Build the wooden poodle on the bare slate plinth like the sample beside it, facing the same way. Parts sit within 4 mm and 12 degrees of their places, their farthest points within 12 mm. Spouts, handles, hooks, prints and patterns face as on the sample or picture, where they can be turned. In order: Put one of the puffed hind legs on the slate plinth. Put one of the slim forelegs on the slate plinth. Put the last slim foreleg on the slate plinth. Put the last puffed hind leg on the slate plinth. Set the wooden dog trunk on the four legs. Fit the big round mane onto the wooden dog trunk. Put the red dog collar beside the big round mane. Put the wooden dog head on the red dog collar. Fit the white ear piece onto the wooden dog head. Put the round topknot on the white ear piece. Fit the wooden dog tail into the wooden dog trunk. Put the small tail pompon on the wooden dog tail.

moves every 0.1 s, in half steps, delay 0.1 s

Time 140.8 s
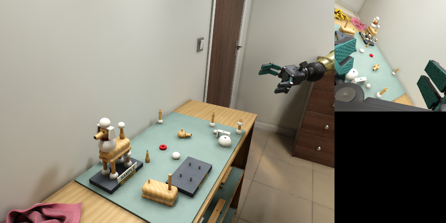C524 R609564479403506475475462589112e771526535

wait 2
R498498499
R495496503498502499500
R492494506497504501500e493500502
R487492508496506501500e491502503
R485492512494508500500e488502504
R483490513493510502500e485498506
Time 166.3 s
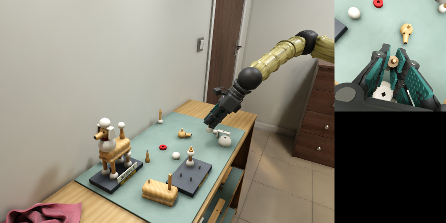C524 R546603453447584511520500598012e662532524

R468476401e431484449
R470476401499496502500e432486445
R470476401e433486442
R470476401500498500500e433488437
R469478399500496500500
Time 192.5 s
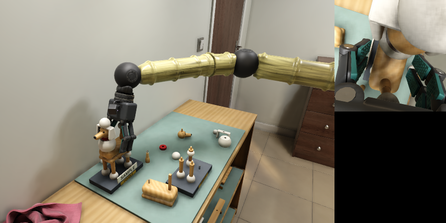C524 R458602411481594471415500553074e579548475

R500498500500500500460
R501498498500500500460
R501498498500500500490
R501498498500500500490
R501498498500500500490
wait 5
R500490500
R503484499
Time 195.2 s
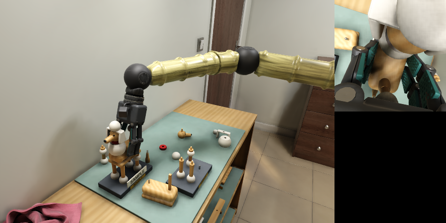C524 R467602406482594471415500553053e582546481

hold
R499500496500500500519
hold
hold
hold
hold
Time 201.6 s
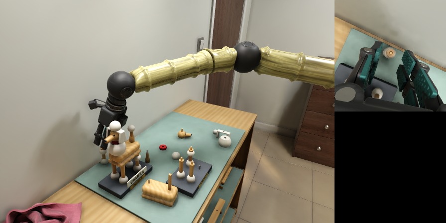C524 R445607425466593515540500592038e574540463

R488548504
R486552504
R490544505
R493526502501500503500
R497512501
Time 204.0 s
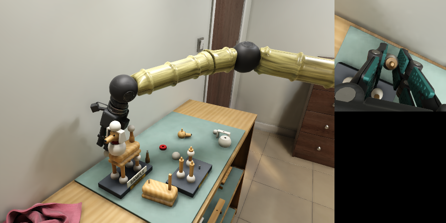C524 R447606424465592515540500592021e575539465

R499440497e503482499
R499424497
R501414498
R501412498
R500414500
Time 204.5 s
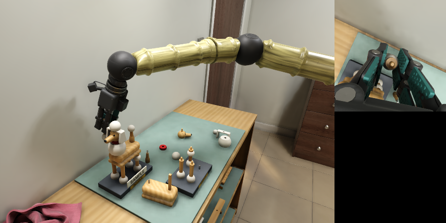C524 R447586424465592515540500592021e576531464

R500414500
R500412500
R503410499
R514416496
R527428494
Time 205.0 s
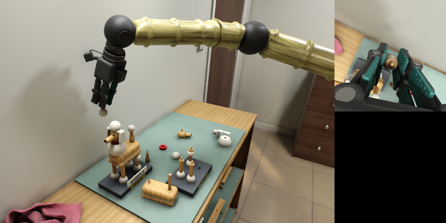C524 R448563424465593515540500592021e578520462

R551452492500502500500
R572486488501504498500
R587518485501506498500
R594540483499506497500
R597548482499504497500
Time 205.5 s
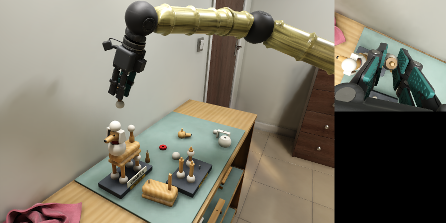C524 R468560420465592517543500590021e587513477

R599550483499504497500e534508562
R597550482499506497500e530512554
R597552482499506497500
R597552482501506498500
R599552481
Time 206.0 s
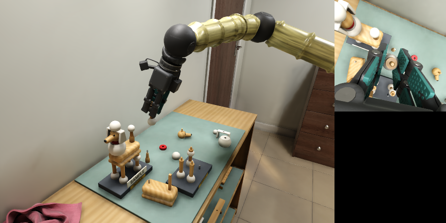C524 R494574416466592519547500588021e596515491

R597550480499504497500
R597550482499506497500e519516532
R597550482499506497500
R597552482501506498500
R594548483
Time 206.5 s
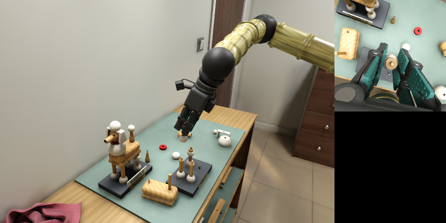C524 R520587411467592520551500586021e602517500

R586544483501504498500
R565534488499504497500
R542528493
R517526499
R497530503501502498500e492520499
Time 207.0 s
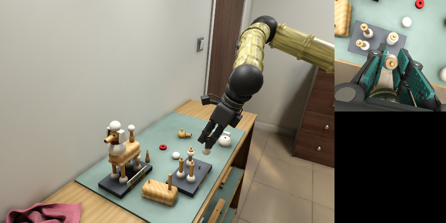C524 R535596408468592521553500585021e604519502

R487534508
R484538509
R485536508
R487530506
R492518504
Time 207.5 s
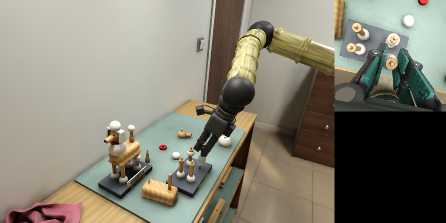C524 R531606411469593521554499584021e602524502

hold
hold
hold
hold
R498506499
R499514497
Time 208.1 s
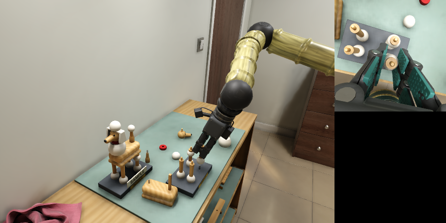C524 R531607411468593521554499584021e601525502

R499516497
R500512500
R500512500
R500514500
R501518498
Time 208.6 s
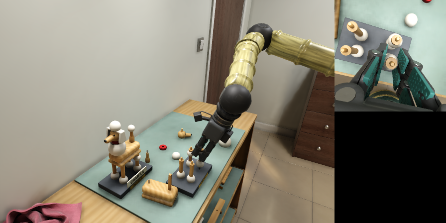C524 R530610411468593521554499584021e600526502

R501522498
R500526500
R497526501
R497520501
hold
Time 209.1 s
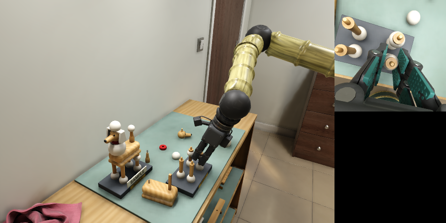C524 R530614411468592521554499584021e600527501

hold
R500508500
R501502498501500498519
R501500498
hold
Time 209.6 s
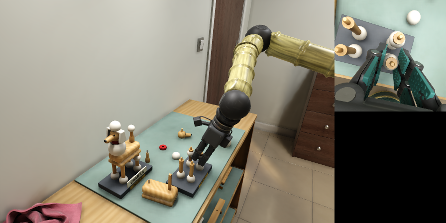C524 R530614411469592521554499584040e600527501

hold
hold
hold
R503484497e504500506
R506466494
R504448487498498499500
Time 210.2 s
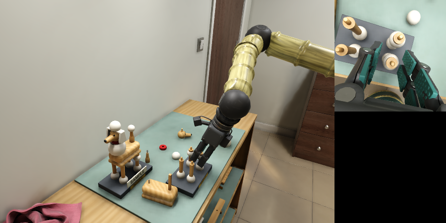C524 R531612410469593521554499584040e600526502

R495436477497496497500
R476440465494496492500
R454456455493494489500
R435482449492492487500
R424502445491492484531e448520440
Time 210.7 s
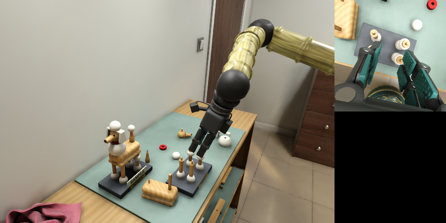C524 R524598402474595516550500587040e595521494

R418512443491490484500e445532437
R417516445491490484500
R422514449492492487500
R431514454493492489500
R446510465494494492500
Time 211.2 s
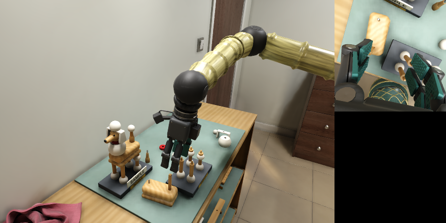C524 R503601387488599506543499590071e582529475

R465508478496496494500
R484502490
R495502496
R500500500
hold
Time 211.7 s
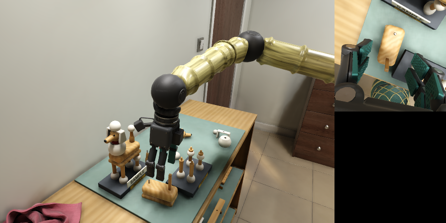C524 R496602383492600503540500592071e579531471

hold
R500500500
hold
R499500502
hold
R500500500
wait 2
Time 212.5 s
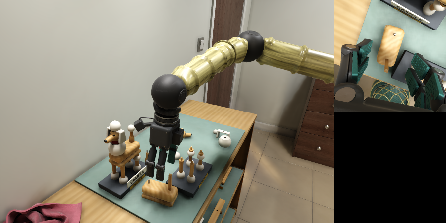C524 R496602383492600503540500591071e579531471

R500516500
R500536500
R497554501500498500500
R497562501
R497564501
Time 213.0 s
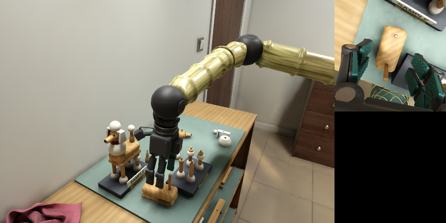C524 R495613384492600503540500592071e578536470

R497558501e494532498
R500544500e494530498
R503530499
R500514500
hold
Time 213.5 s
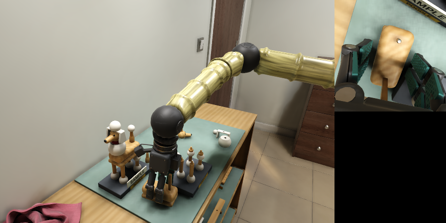C524 R495624384492600503540500592071e577542470

hold
hold
R501498498500500500460
R501498498500500500460
R500498500500500500460
R500500500500500500460
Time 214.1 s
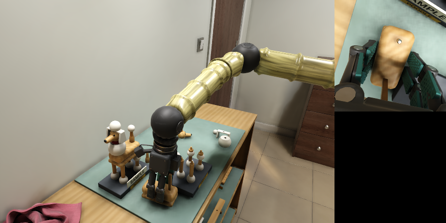C524 R495623384492600503540500592051e577542470

R500500500500500500490
R501500498500500500490
R501500498500500500490
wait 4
R500482500
R500462500
R502438501502502501500
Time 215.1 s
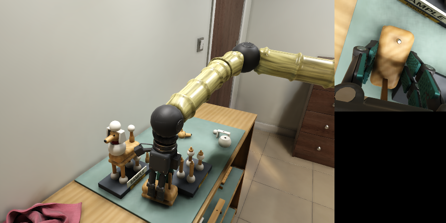C524 R495620384492600503540500592051e577540470

R505424504502508501500
R510424508500520500500
R515432513500530500500
R518450517500534500500
R520462515500536500500
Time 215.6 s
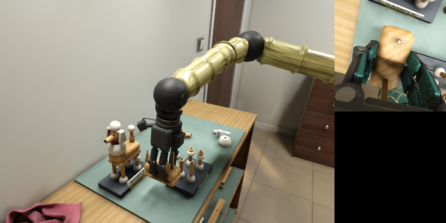C524 R498602387492600505557500582051e580529473

R518472515501536498500
R518476515501536498500e510490514
R520482517500536500500
R520484517500536500500
R520484515500536500500
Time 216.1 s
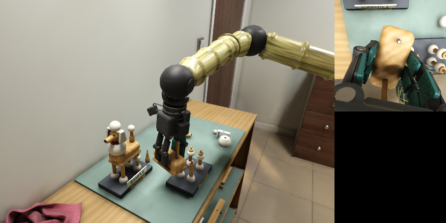C524 R503596391495600507582500557051e584525477

R518486515503536499500
R518488517501536498500
R518490517500536500500
R520490515500536500500
R521490513500536500500
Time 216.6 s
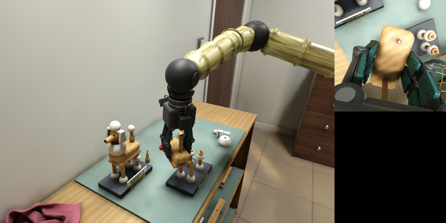C524 R509594396498600509597500526051e587521481

R518492515501536498500
R520492517501536498500e510496514
R520492517500538500500e511496516
R520490515502536501500e512492515
R518490515502536501500
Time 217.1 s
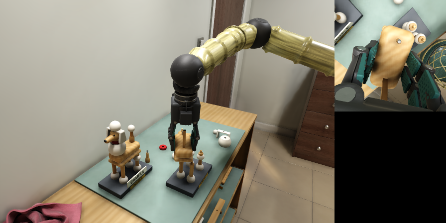C524 R514592400501600509600500491051e590519485

R518494515501536498500
R520496515501536498500
R518498515500536500500
R516502514500534500500
R517510512500530500500e517456499
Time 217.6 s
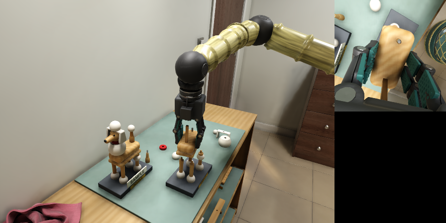C524 R519591404504600508591500458051e594517489

R514520509500524500500e519414475
R509524505500516500500e516406459
R505518504e510438465
R501506503500502500500e505474485
R499500502
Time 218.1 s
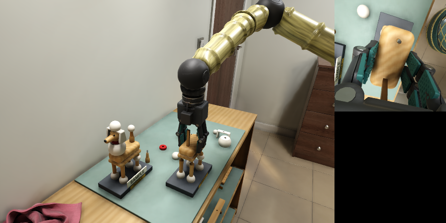C524 R521597406505600508585500447051e597500482

hold
hold
hold
hold
R503498499
hold
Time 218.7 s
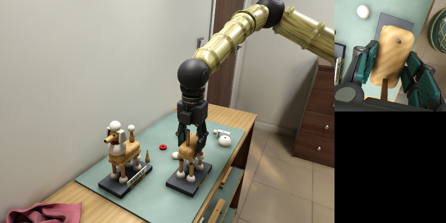C524 R521597406505600507585499447051e597500483

hold
hold
R499504497
R499508497
R501510498
R501510498
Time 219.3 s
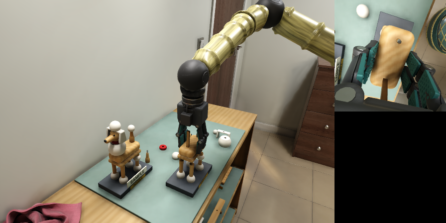C524 R521598406505600507585499447051e596501482

R503512499
R500516500
R500520500e494502494
R500522500e494500492
R500516500
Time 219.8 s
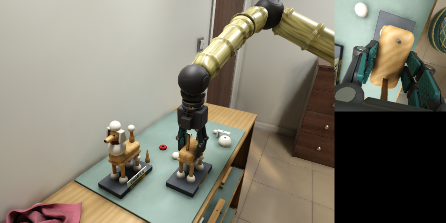C524 R521601406504600507585500447051e596501482

hold
hold
R500506500
R500500500501500498514
hold
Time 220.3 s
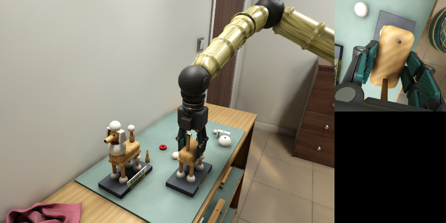C524 R521601406504600507584500447052e596501482

hold
R501498498
hold
hold
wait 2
R499486496
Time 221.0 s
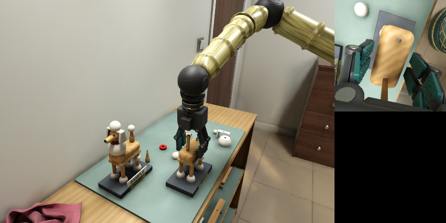C524 R521601405505600507585500447066e596501481

R498468493501498498500
R499446496503498499500
R506436502504496499500
R521450520505492497500
R535476539508490494500
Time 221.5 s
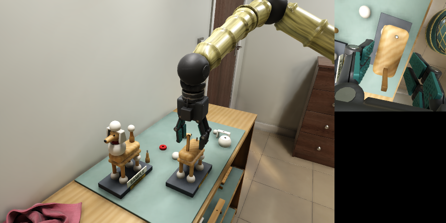C524 R522589405506599510586500449066e600494481

R549506556511486493500
R557526568513484494508e531502544
R562534572513484494500e533508547
R562538574515486494500e531506544
R562540574515484494500
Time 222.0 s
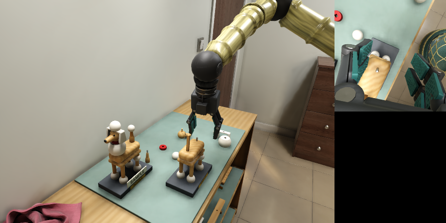C524 R536594423509597521592500461074e608494493

R562538572515484494500
R563538570515486494500
R562538572515486494500
R560538573515484494500e535512541
R559538570514484496500e535514539
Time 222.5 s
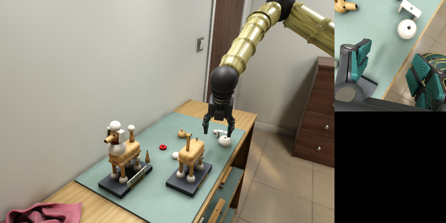C524 R553605443509593535597500475074e618496504

R556538565514486496500e533512534
R549536555511488498500e526512528
R531532534509492499500e511512516
R515530518
R504520506
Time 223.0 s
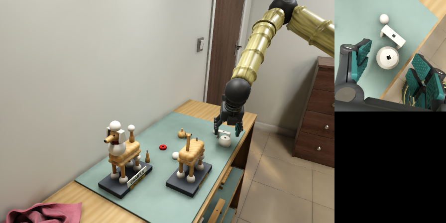C524 R565615457506589545599500486074e624500511

hold
hold
hold
R497512501
R496524507
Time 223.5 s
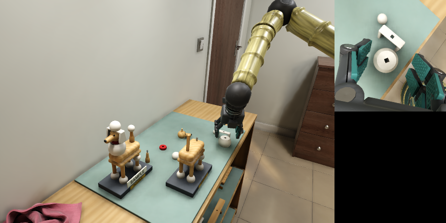C524 R566617457506589545599500485074e623501511

R496536511
R500538513
R502532511
R504520508
R501508503
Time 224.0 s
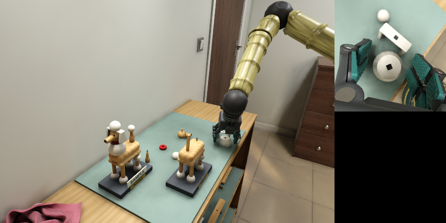C524 R565626460507589545599500485074e621505511

R500502500
hold
hold
R500498500500500500460
R502498501500500500460
R502500501502500501460
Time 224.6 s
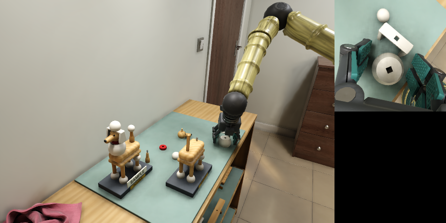C524 R565626461507589545599500485069e621505512

R501500498502500501460
R501500498501500498490
R500500500500500500490
R500500500500500500490
hold
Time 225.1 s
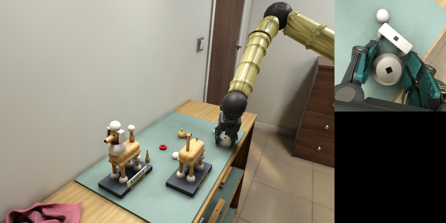C524 R565626461507589545599500485053e621505511

hold
hold
hold
R499486497500498500500
R494468492
R482450477500496500500
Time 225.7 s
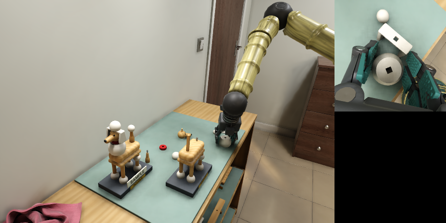C524 R565624461506589545599500486053e622503511

R469442460500492500500
R455440445500488500500
R448442436500486500500e469472456
R446444433500484500500e465476452
R446446435500484500500
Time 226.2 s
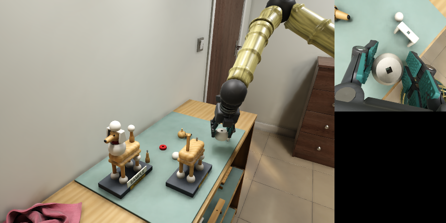C524 R554609447502589546600500496053e615495501

R446444433500484500500
R445444433500484500500
R445444433500484500500
R446444433500484500500
R446444433499484502500
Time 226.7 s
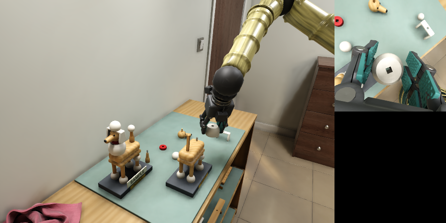C524 R539593429496589546599499511053e607487485

R446446433499484502500e476486452
R446446433500484500500e476490452
R446446435500484500500
R448446436499486502500
R451450439499486502500
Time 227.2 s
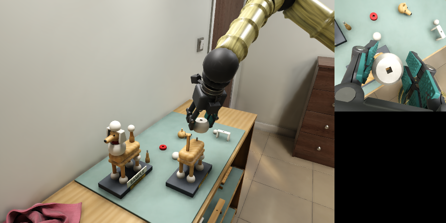C524 R524578412489589544597499525053e601484471

R460470451500488500500
R470494463500490500500
R482516479
R492526491
R499520497
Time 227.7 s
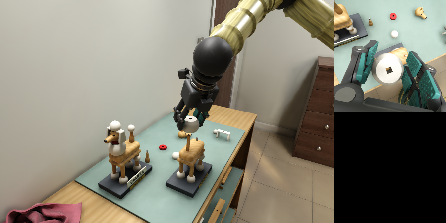C524 R516575401486589544594499533053e596485463

R501506498
hold
hold
R500504500
R500510500
